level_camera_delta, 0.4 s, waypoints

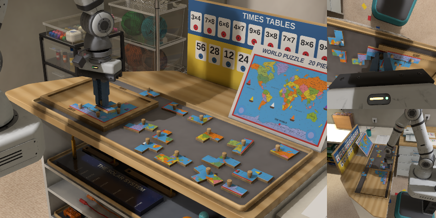R -173 567 1216, 0 100 0, -92 0 40, 10. Base. Camera 667, 0 44 90, 100 0 0

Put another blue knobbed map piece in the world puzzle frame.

R398493611500499500496
